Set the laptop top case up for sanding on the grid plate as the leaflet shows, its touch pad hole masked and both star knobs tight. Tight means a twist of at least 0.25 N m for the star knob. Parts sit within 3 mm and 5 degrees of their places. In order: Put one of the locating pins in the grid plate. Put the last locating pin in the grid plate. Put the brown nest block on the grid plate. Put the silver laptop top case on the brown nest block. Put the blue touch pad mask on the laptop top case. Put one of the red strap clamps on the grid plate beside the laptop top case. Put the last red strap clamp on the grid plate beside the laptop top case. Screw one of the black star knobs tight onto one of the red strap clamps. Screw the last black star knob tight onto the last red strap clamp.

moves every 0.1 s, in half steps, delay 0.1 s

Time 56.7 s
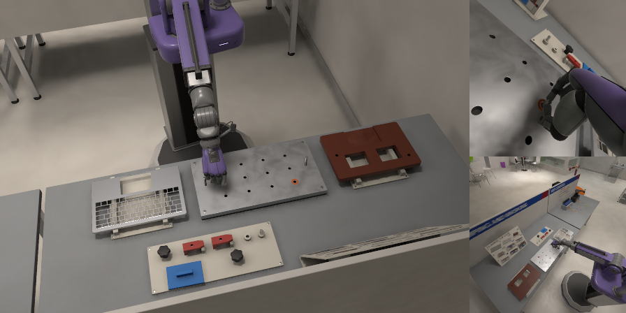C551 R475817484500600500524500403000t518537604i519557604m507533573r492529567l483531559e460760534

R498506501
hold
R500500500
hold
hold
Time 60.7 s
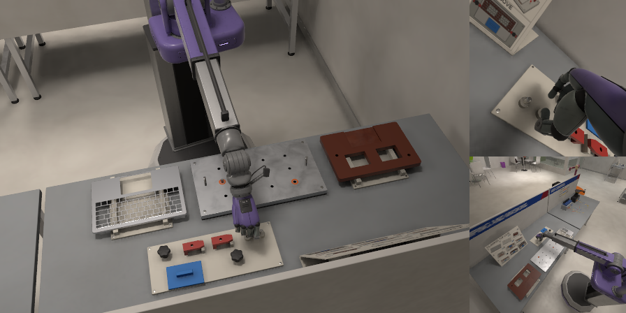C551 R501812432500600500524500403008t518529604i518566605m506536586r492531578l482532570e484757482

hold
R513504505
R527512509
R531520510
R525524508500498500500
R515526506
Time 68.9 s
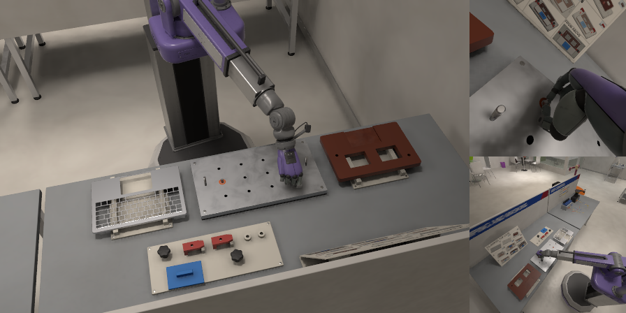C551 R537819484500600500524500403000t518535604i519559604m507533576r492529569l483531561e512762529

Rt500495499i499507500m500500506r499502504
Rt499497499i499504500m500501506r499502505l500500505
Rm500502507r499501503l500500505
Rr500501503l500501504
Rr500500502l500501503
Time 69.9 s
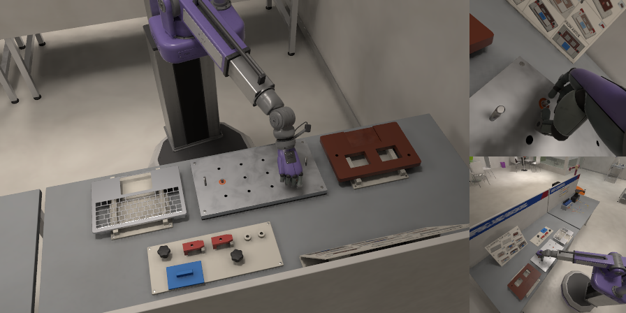C551 R537818484500600500524500403008t517529604i518567605m506536587r491531578l482532568e512762529

R498460501500498500500
R500444498498488500500l500500502
R503438497498478500500
R503444497500474498500l500500501
R503456497500472498500
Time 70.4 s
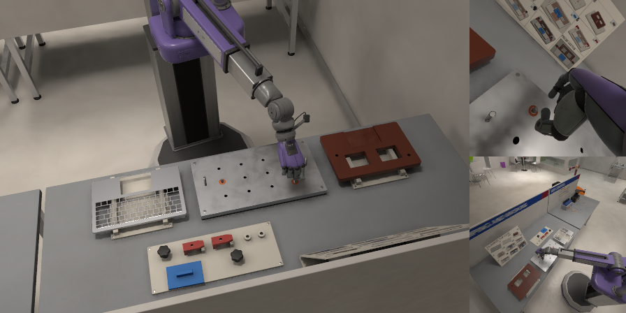C551 R537806483500600499535499406008t517529604i518567605m506536587r491532578l482532570e510753529

R503468497500478500500
R500478498500484500500
hold
hold
hold
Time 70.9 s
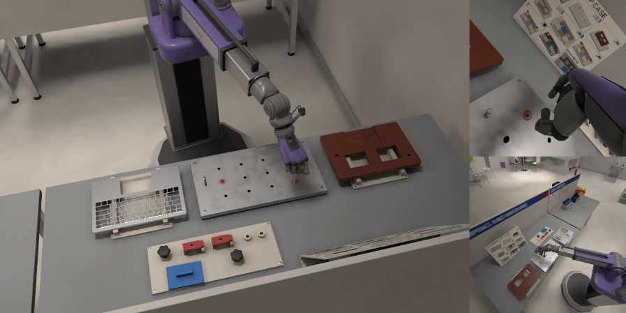C551 R538800483500600500548500412008t517529604i518567605m506536587r491532578l482532570e508746526

hold
Rt501496505i499506507m500504507r500500502
Rt501485514i498518514m499518524r499504517l499503509
Rt499471517i500529513m498539534r496529539l496514526
Rt499469513i503527508m498555529r495556541l491544534
Rt498476505i504520501m499552514r496567524l491560522
Rt500486501i504507500m500533503r500549505l493550506
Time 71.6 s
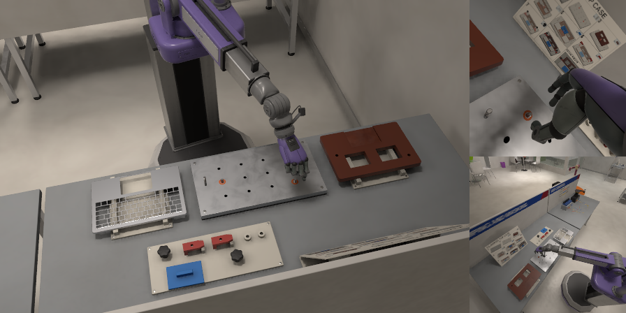C551 R538800483500600500548500412063t517504621i517594620m504570620r488555615l478545595e508747526

Ri502504499m500517499r501521497l497530494
Rt499497500r501509498l500514494
R503498503500496500500t498503500i500498501m500497500r500501499l501497501
R522498510500486500500t498507500i500494502m500491500r500497499l501491504
R546498520500474500500t499511500i500491503m500488500r500491499l501492504
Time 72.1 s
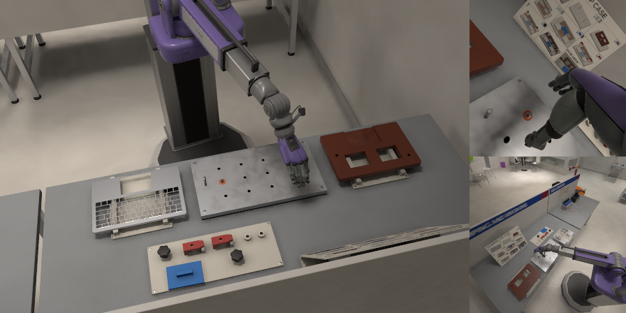C551 R539800483500600500549500413093t516491622i521603619m504604623r487604620l472599600e508747526

R570498532500460502500t499511500i500490503m500489500r500490499l500494502
R589500539498450501500t500511500i500490502m500489500r500489500l500494502
R598500544498444500500t500511500i500489501m500489500r500489500l500497501
R600500544500442500500t500510500i500490501m500495500r500489500
R600500544500442500500t500508500i500495500m500495500r500495500l500498501
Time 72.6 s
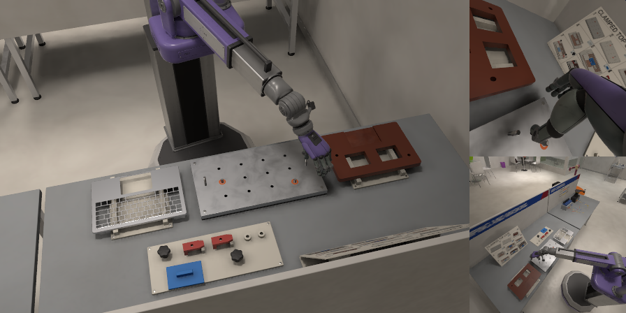C551 R558801491499600498578500437066t515506622i521588623m504586623r487589619l472586605e520747526

R602500545498442500500t500499500i500499500m500499500r500496500l500496501
R600498544498442500500t500507499i500494500m500495499
R598498544500442498500t500496500i500499500m500498500l500501500
R598500544500444498500t500500499l501500500
R591500540499448498500t500502500i500499500m500499500l501500500
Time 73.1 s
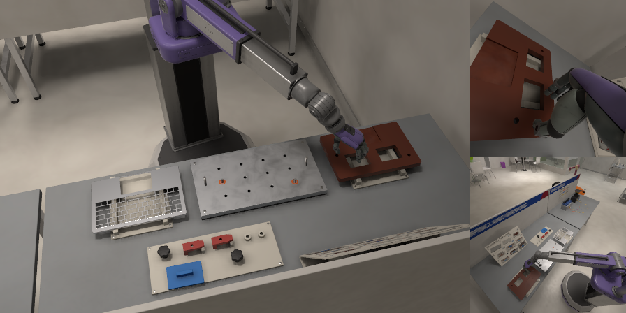C551 R586801502499600496599501485051t515515622i521579623m504581623r487582619l472583606e541747523

R577502536499456498500t501518497i500491499m500495499l500499500
R561506528500464498500t500499500i500501500m500501500
R539512518500476500500t500497500i500503500m500502500
R518516509500488500500l500499500
R505510505
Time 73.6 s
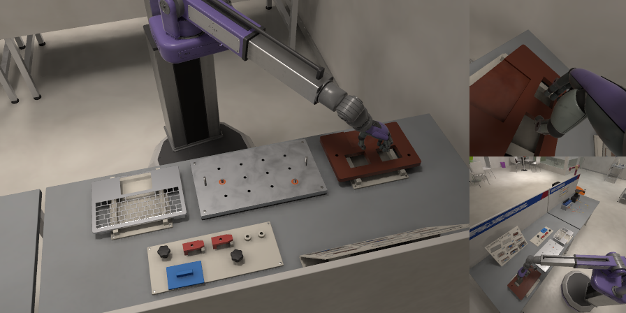C551 R605803510501600495598501522048t515517621i521579623m504580623r487582619l472583606e559749520

R499500504500498498500
R498496501
Rl500501500
hold
R498498501
hold
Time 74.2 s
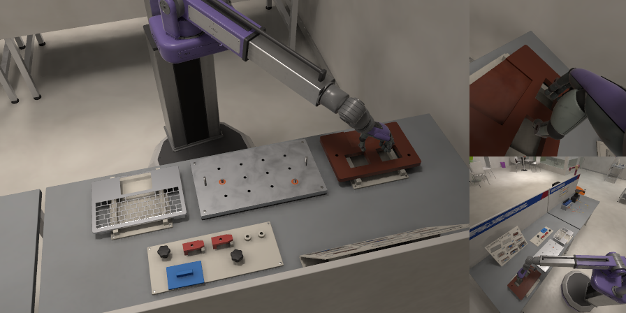C551 R606805511501600495597500524052t515514622i521581623m504581623r487582619l472583606e560751520

R498496501l500499500
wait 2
R496512501l500501500
R496526501l500501500
R498532500500502500500
R498532500l500499500
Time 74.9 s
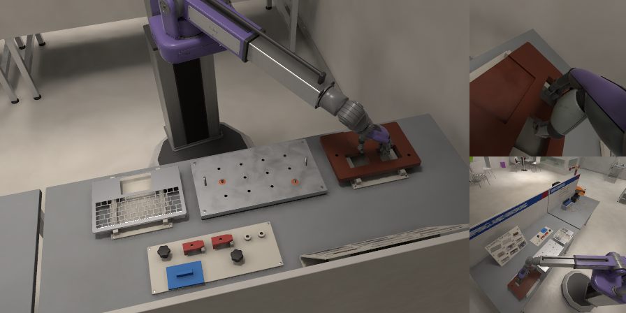C551 R605808511501600495597500524052t515514622i521581623m504581623r487582619l472583606e560753520

R498528501
R498522501
R498510500l500501500
R498502500l500501500
hold
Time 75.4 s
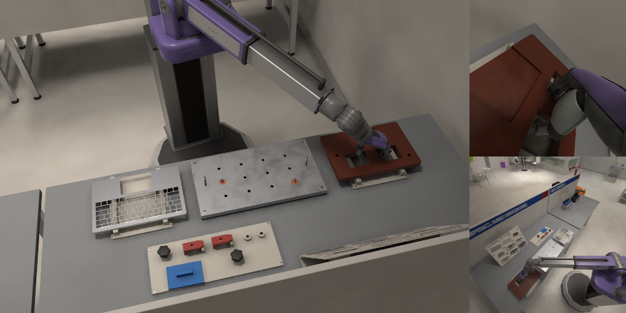C551 R605815511501600495597500523052t515514622i521581623m504581623r487582619l472583606e560760520

Rl500499500
Ri500499500m500499500r500498500l500502499
Rt500504500i500496500m500495500r500495500l501500500
Rr500495500l500502500
Ri500496500m500495500r500495500l500502500
Ri500495500m500495500r500495500l500499500
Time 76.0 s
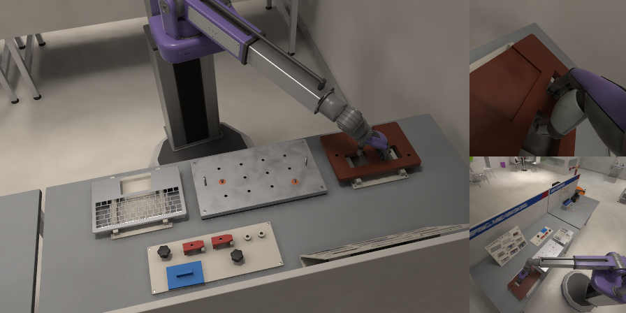C551 R605815511501600495597500523045t515517622i521578623m504577623r488578619l472584606e560760520

Rt500501500i500494500r500495500l500497501
Rt500502500i500494500m500501500r500498500
Rt500502500i500499500m500501500r500501500l500499500
Rt499503500r500501500l500497501
Rt499504500l500496501
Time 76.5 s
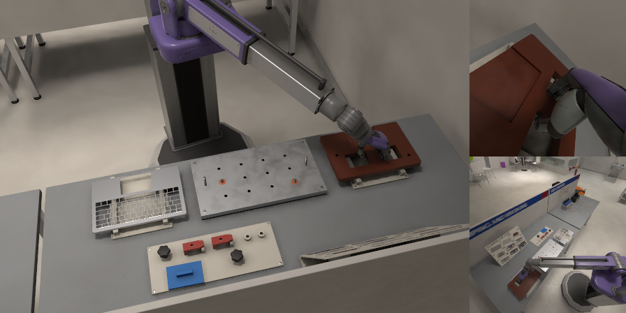C551 R606815511501600495597500523041t516519622i521575623m504576623r487575620l472582606e560760520

Rl500495501
Rt500504500l500495501
Rt500504500l500495501
Rt501506498i500493499m500498499r500498500l500494500
Rt502521493i500484497m500493498r500496499l500495500
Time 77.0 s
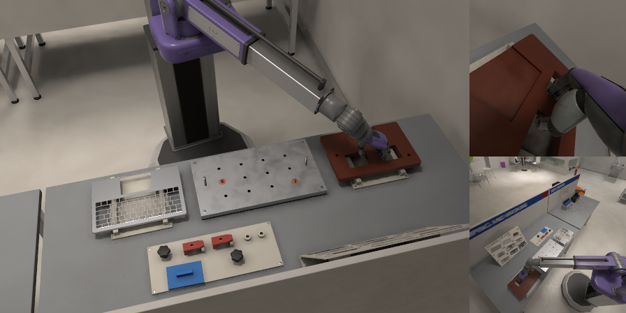C551 R605815511501600495597500523038t515523622i521575623m504576623r487576620l472575608e560760520

Rt504534486i500476495m500489497r500494499
Rt504537483i499475494m500488497r500493499
hold
Ri499475494l501498500
Rm501489497
Rr501493499
R498494501
R497482503494500499500
R494468507486500497500
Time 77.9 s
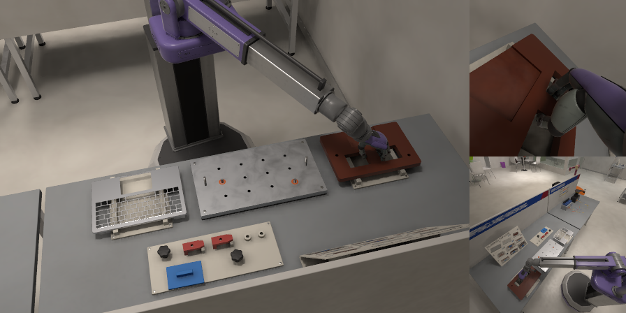C551 R605815511501600495597500524034t515525621i521574623m504574622r487575620l473570608e560760520

R487454511479500495500
R478452515473500493500
R466448518467500492500
R460448519465500491500
R450452516465500491500
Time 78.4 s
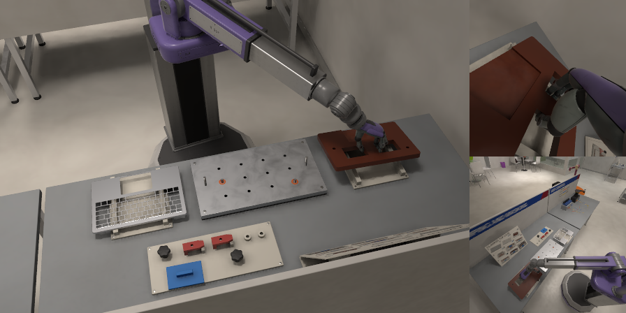C551 R602806512506596474597500524034t516525622i521574623m504574623r488574620l473569608e553753532

R439460511469500492500
R418474498483500496500
R399486485
R390492476502498500500
R389494476
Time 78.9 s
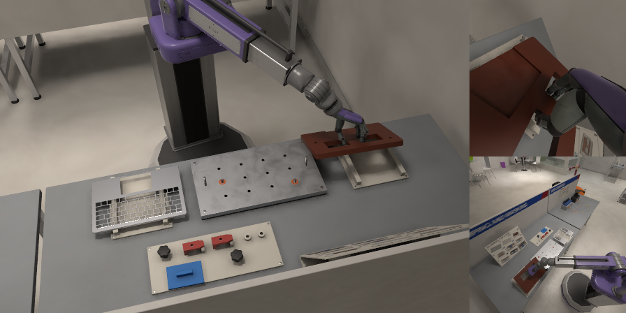C551 R584799512512588453597500524034t517525621i522574623m504574623r488574620l473568608e533749543

R388494478
R388494478501500502500t500536483i499474493r500493499
R390494478
R390494478
R389494476502498500500
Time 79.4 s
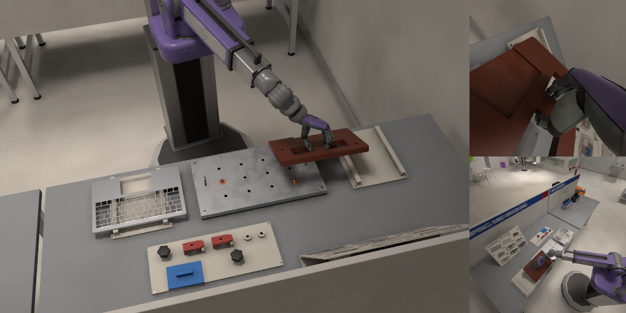C551 R555799505512587453597500525034t517525622i522574623m504574623r488574620l474569608e507749539

R389492476
R390492478
R388494478
R389494476
R392496477505500503500
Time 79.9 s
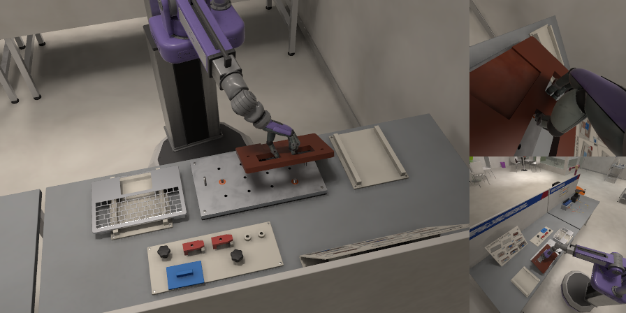C551 R526799499513587453597500526034t516525622i522574623m504574623r488574620l474569608e483749535

R407502476511500505500
R430510474517500504500
R463516476523500506500
R487518478527500509500
R501518480525500508500
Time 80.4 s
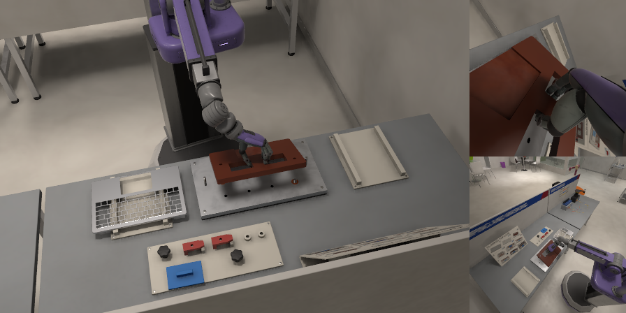C551 R505803492511592462596500526034t516525622i522573623m504574623r488574620l474569608e467751525

R503514480521500505500
R502510484517500504500
R502504486512500503500
R502498492t500536483r501492498l500501500
R500494498504502501500
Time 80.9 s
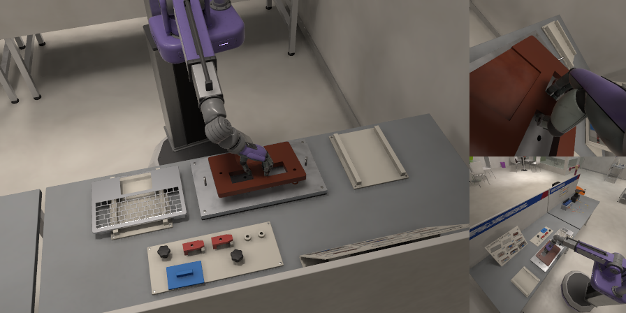C551 R506809488506597477596500527034t516525622i522573623m504574623r488574620l473569608e470754512

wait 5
R499492504
hold
hold
hold
R500494502
R500498502
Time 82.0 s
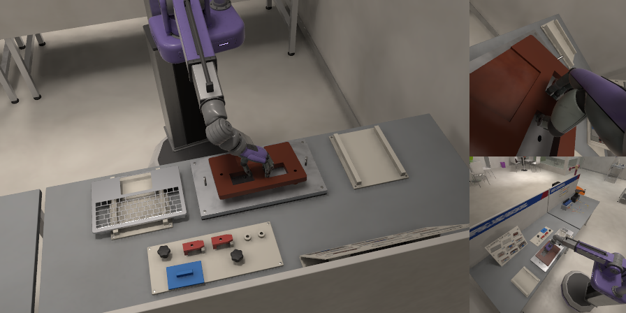C551 R506809487505598479597500526034t515525622i522573623m504574623r488574620l473569608e471754511

R498500501
R498500501
R498500501
R498500500
R499498498
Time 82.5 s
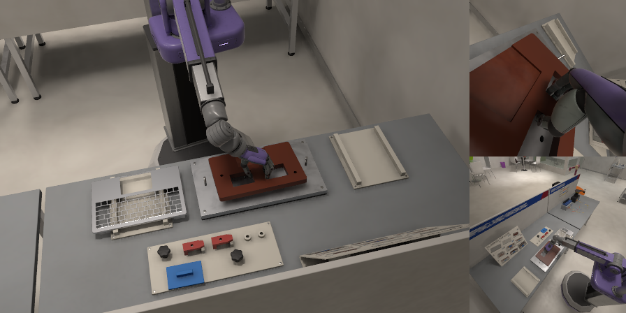C551 R506811487505598479597500526034t515525622i522573623m504574623r488574620l473570608e471756511

R499496496500502500500
hold
hold
hold
hold
R500498500498502500500
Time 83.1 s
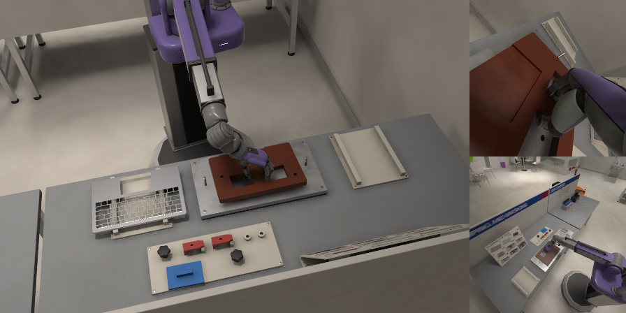C551 R506812486505598480597501525034t515525622i522573623m504574623r488574620l473570608e471756510

R500500500
R498502501
R498502501
R500502502
R500502502
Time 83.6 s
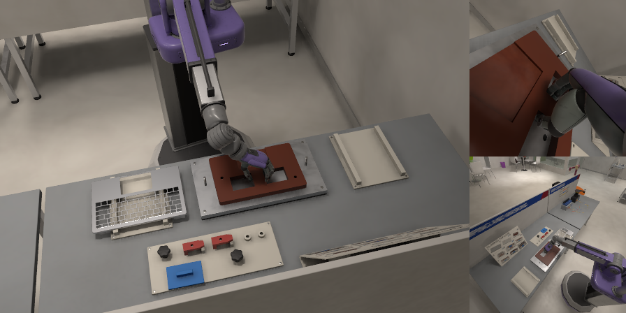C551 R506814486504598480597501524034t515524622i522573623m504574623r488574620l473570608e471758510

R499502504
R500502502
R500504502t502537483i498476494m500490498r500493498l499500500
R498492501500500500500
hold
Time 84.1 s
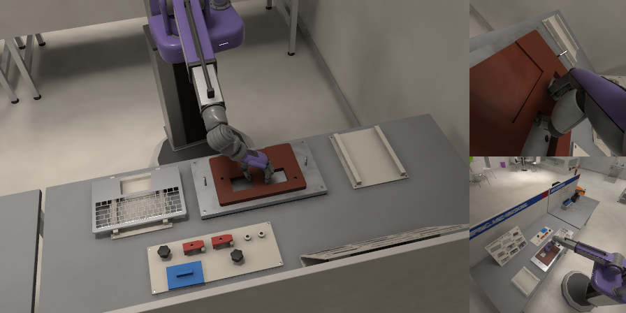C551 R506815486505598480597500524034t514524622i521572623m504574623r488574619l473570608e471759510

hold
R500492502
hold
hold
R500498502496500499500t502526491i500484497m501494498r501496499
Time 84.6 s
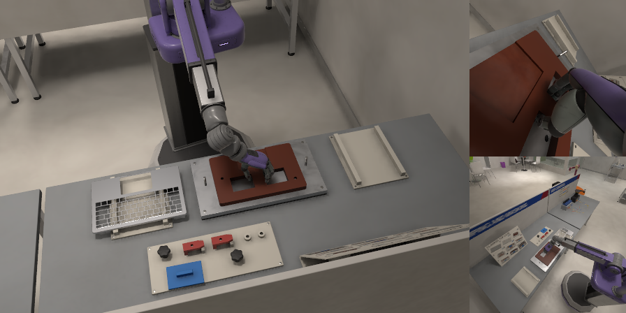C551 R506814486505598480597500524034t514524622i520573623m504574623r488574619l472570608e471759510

Rt500506499i500496500m500499500r500499500
Rt500499500i500501500m500501500r500501500
Rl500501500
Ri500501500m500501500r500501500l500502500
Rt500500499i500501500m500501500r500502500
Rt500498499i500504500m500504500r500504500l500504500
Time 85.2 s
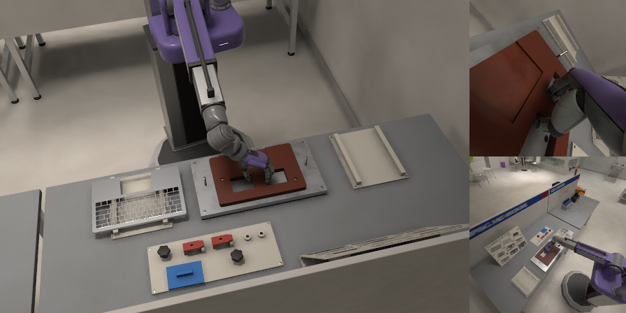C551 R506814486505598479597500524039t514521622i520575623m504575623r488575619l472571608e471759510

Rt500492500i500508500m500507500r500507500l501507499
Rt500490500i500509500m500508500r500508500l501509499
Rt500494501i501506500m500504500l500508499
Rr500502500l500504499
Rt501501500m500498500r500499500l500503499
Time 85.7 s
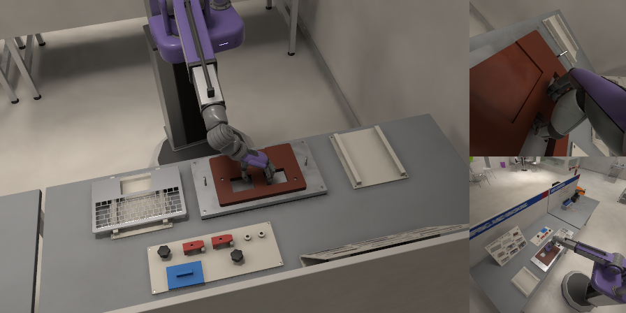C551 R506814486505598479597500524056t514513622i520584623m504583623r488584619l473581607e471759511

Rr500498500
R498496500l500500501
R498488501
R498472501
R496458501500506500500i500499500l500501500
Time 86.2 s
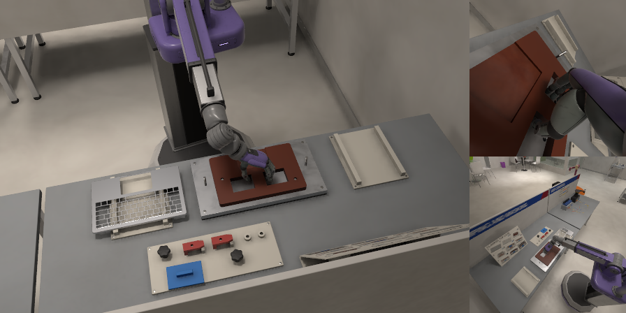C551 R506813486505598479597500524054t515514622i521584623m504581623r488582619l473582606e471758510

R492448500504522499500i500498500
R486446498508540500500i500497500
R482456497510550501500
R481462495513554499500
R479466495511556497500
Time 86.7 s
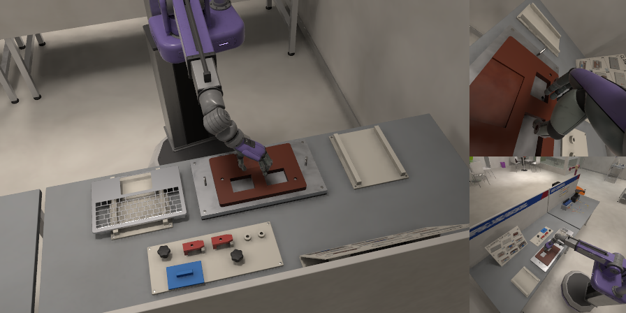C551 R503801486499599484600500494053t515514622i521581623m504581623r488582619l473583606e469748515

R479466495511556497500
R480468497510554494500
R482472497508548494500
R484476498507542496500
R486480497505534495500
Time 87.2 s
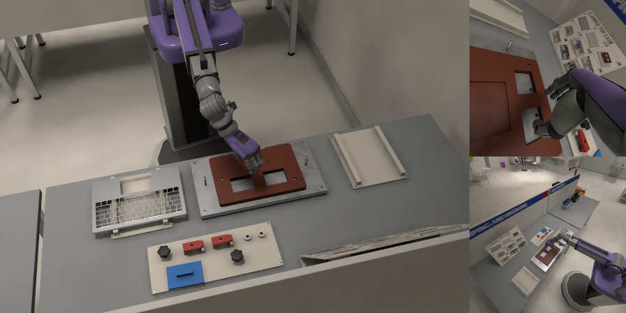C551 R498793485499600495585498448052t515514622i521581623m504581623r488582619l473583606e467741522

R490486499503524497500
R492490500502516499500
hold
hold
hold
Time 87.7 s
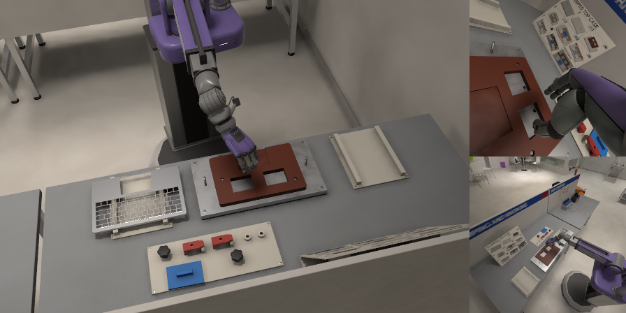C551 R496790485500600498575498434052t515514622i521581623m504581623r488582619l473583606e466738525

B497496500
B491486500
B483474500
B476464500
B471457500
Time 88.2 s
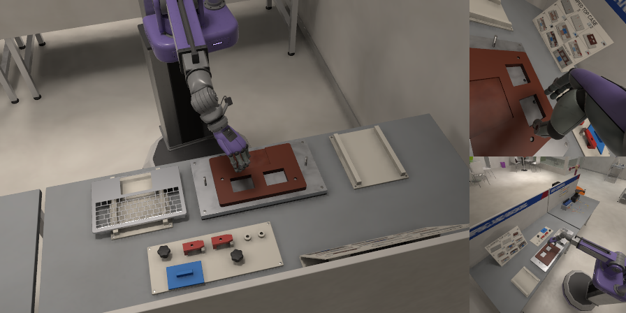C551 R487790486500600498575499434052t515514622i521581623m504581623r488582619l473583606e459738527

B468453500
R500498500 B468453500
B470455500
B474461500
B479469500
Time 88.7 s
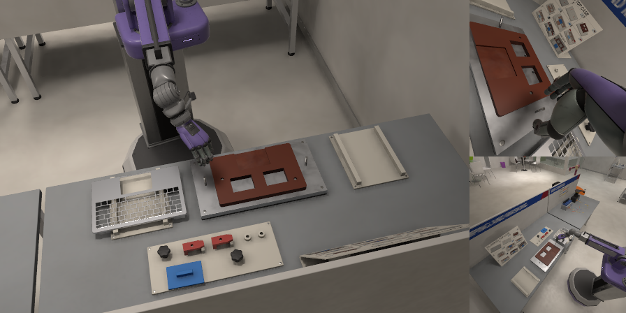C551 R458790492500600498575498434052t515514622i521581623m504581623r488582619l473583606e431738532

B487481500
hold
hold
hold
hold
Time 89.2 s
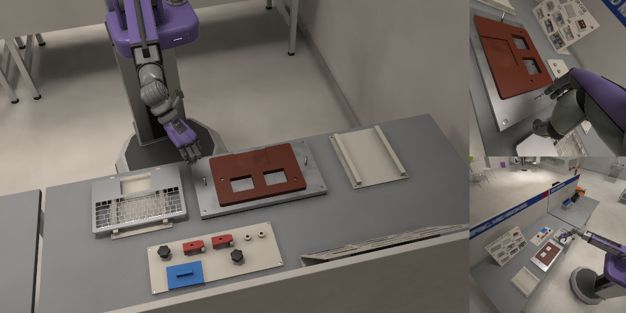C551 R451790494500600498575499434052t515514622i521581623m504581623r488582619l473583606e421738535

hold
R492500498500504500500
R475510485495514503500
R443522465490528506500
R410530448483544508500
